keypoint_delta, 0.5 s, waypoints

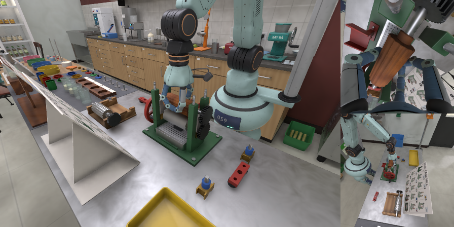R 24 273 483, 1 100 0, -68 0 -73, 37, tips 0 -44 147, 6 17 139, -7 17 139. Base. Camera 424, -1 52 85, 100 1 0

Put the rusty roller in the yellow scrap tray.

R500477499490501490510501513t500543482i485475484m515475484 B500500500
